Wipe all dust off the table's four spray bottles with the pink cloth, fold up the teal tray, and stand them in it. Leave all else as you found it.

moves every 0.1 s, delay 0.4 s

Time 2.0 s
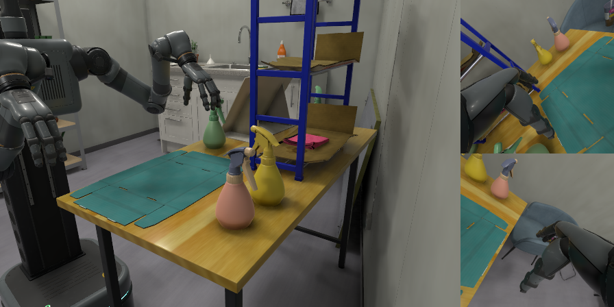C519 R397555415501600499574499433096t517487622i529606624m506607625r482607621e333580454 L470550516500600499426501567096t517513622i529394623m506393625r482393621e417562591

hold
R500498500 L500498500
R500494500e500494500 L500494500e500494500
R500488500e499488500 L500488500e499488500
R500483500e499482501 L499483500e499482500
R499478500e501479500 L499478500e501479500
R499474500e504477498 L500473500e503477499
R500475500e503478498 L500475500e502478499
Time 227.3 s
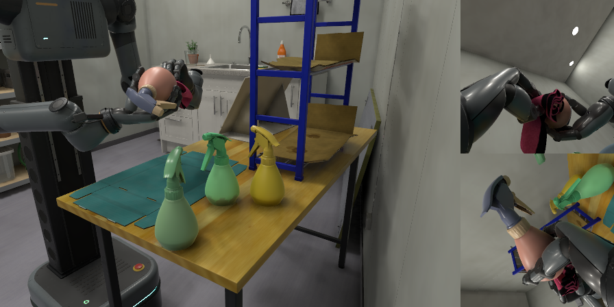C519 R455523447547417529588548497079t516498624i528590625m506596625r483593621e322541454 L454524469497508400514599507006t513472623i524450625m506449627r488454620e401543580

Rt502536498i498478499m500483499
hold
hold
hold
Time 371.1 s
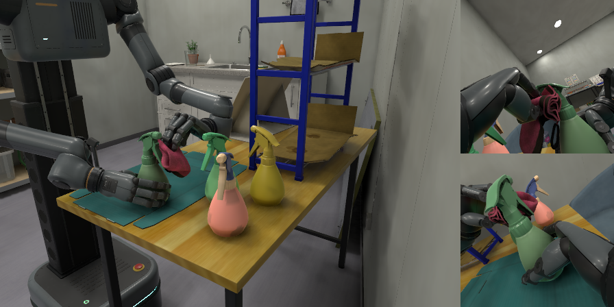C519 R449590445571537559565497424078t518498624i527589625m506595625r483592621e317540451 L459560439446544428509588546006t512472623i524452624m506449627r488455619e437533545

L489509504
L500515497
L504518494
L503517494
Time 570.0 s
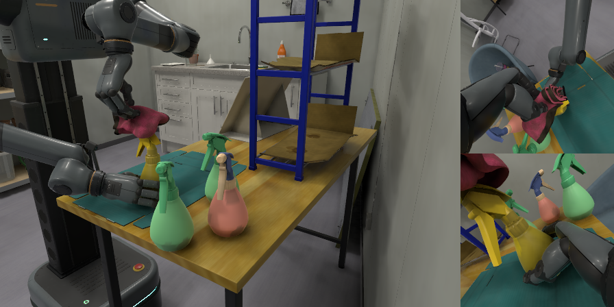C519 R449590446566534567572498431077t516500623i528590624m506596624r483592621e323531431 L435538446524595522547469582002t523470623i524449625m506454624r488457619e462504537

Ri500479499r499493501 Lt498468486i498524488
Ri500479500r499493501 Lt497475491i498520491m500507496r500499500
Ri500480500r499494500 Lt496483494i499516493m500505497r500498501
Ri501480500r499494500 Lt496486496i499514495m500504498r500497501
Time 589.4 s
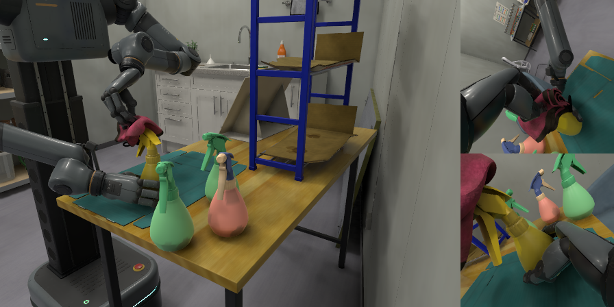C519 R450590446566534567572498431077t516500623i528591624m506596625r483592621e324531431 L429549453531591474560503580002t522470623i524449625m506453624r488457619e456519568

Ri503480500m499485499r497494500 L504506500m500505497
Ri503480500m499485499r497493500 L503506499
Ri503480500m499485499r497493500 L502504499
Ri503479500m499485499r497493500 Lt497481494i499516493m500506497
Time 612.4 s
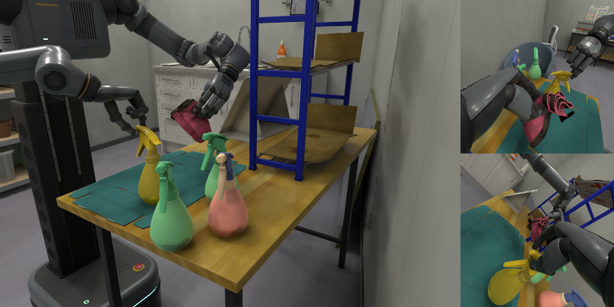C519 R438551451541591509562465571009t517529623i525565625m506544575r487540567e316515417 L473548480437577489482499598005t518472624i524450625m506452625r488455620e455513586

Rt501503499i500496499
Rt501508497i499489497m500500497r500500498
Rt502513495i499484495r500500497
Rt502514495i499485495m500500497
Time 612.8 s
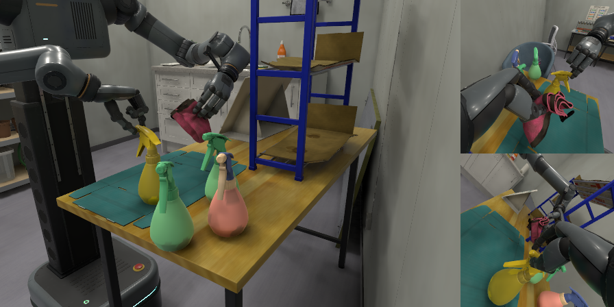C519 R438551451541591509562465571005t517532624i525564625m506544575r487540567e317515417 L473548480437577489482499598005t518472624i524450625m506452625r488455620e455513586

Rm500500497r500500497
R500500500499500500500m500500497r500500497
R500500501497499503500m500500497r500500497
R501499502494499506500m500500497r500500497
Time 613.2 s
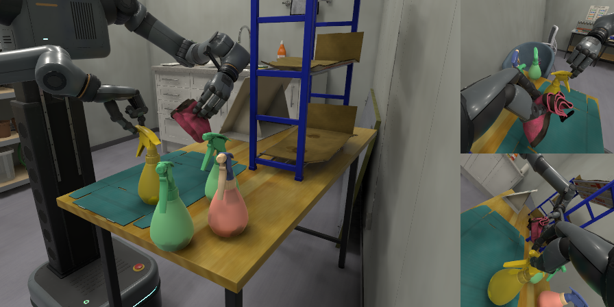C519 R438551451541591508562466571002t517534623i525561624m506544572r487540564e316515417 L473548480437577489482499598005t518472624i524450625m506452625r488455620e455513586

R502499502491500508500
R502499503488500510500m500500497r500501497
R502499503487500511500
R502499503488500510500m500500497r500501498
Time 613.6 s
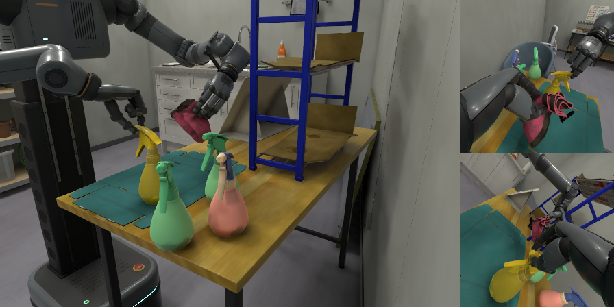C519 R438551451537593505563471572002t516534623i525561624m506544568r487540561e319515416 L473548480437577489482499598005t518472624i524450625m506452625r488455620e455513586

R502499502489500510500
R502499502490500509500
Rm500501499r500501499
R500499500498500501500
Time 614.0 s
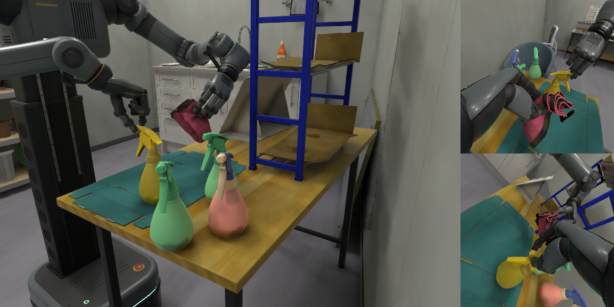C519 R438551452524596489565492575002t515534623i525561624m506544565r487541558e325514415 L473548480437577489482499598005t518472624i524450625m506452625r488455620e455513586

hold
hold
R501500501497499503500
R501501503493499507500
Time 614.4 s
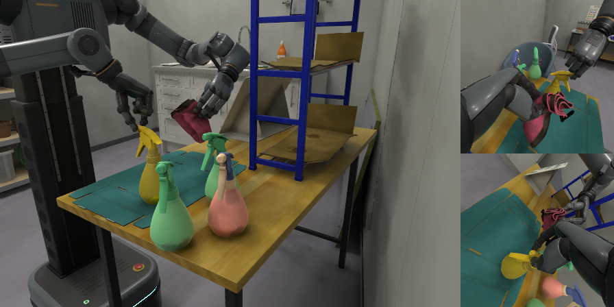C519 R439551452515596478566507575002t515534623i525561624m506545563r486542557e334513413 L474548480437577489482499598005t518472624i524450625m506452625r488455620e455513586

R502501503490500509500
R502501503488500511500
R502501503488500511500
R502501502488500511500
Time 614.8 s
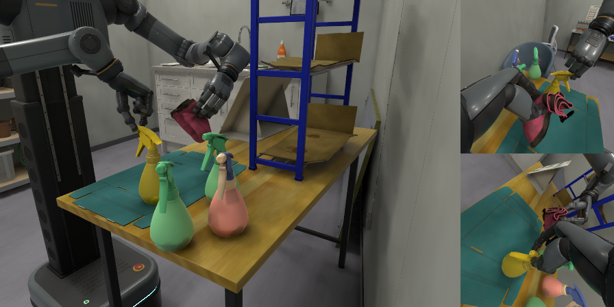C519 R439551452511596473565513575002t515534623i525561624m506545563r486542556e337513413 L473548480437577489482499598005t518472624i524450625m506452625r488455620e455513586

R502501502489500510500
R501501502491500508500
hold
hold
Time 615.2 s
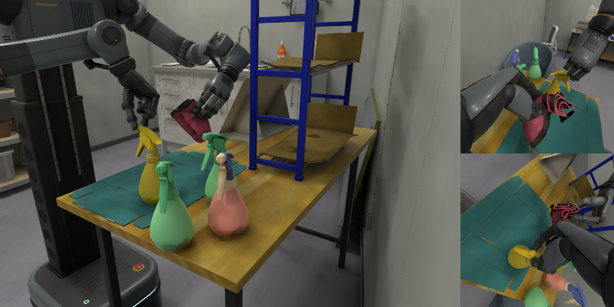C519 R439551452498591459562534571002t515534623i525561624m506545563r486542556e347511413 L473548480437577489482499598005t518472624i524450625m506452625r488455620e455513586

R500500500500500500500
R500500500t505514496
Rt504511497i499490497
Rt501504499i500497499
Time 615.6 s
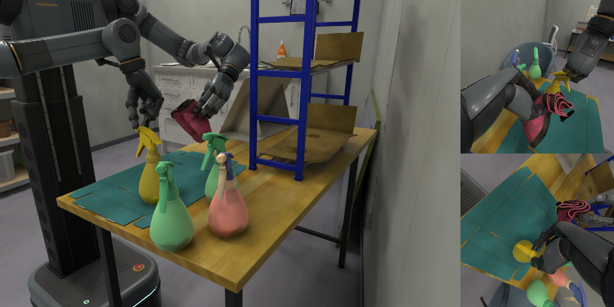C519 R439551453490586449558546567002t515534623i525561624m506545563r486542556e356509414 L474548480437577489482499598005t518472624i524450625m506452625r488455620e455513586

Rt500499500i500501500
Rt500499500i500501500
Rt500498500i500502500
Rt500498500i500502500
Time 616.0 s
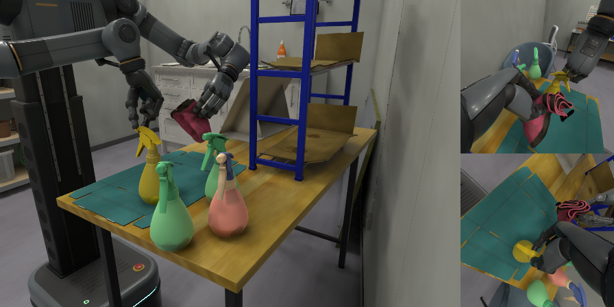C519 R439551453490586449558547567003t515533623i525561625m506545563r486542556e356509414 L473548480437577489482499598005t518472624i524450625m506452625r488455620e455513586

Rt500493500i500506500m500500502r500499502
Rt501487500i501511500m500499506r500499505
Rt501483500i501516500m500498507r500499505
Rt502482500i502518500m500499507r500499506
Rt501486500i501512500m500500506r500499505
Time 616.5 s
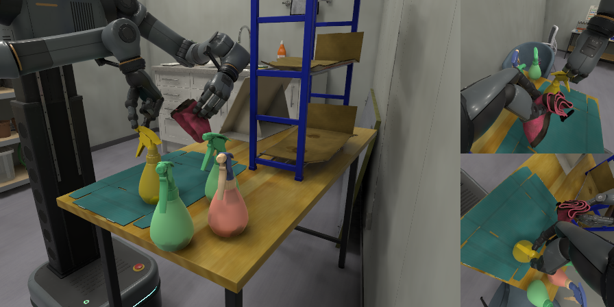C519 R439551453490586449558547567007t515531623i525564625m506545563r486542556e356509414 L473548480437577489482499598005t518472624i524450625m506452625r488455620e455513586

Rr500499504
hold
Rr500500501
Rm500500501r500500501
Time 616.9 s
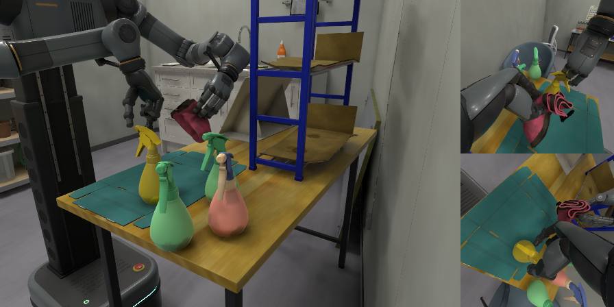C519 R439551453490586449558546567035t516512623i527583625m506543571r487541563e356509414 L473548480437577489482499598005t518472624i524450625m506452625r488455620e455513586

hold
hold
hold
hold
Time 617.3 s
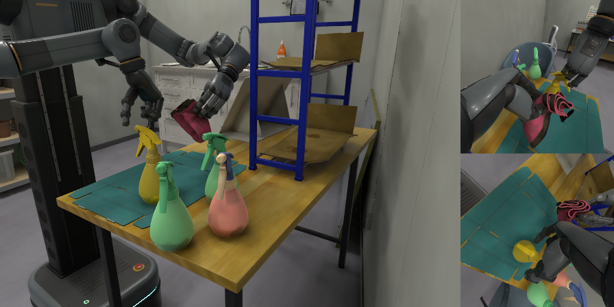C519 R439551453490586449558546567042t517506623i527586625m506544574r487540566e356509414 L473548480437577489482499598005t518472624i524450625m506452625r488455620e455513586

R500498501
R500496502
R501493504
R501490506
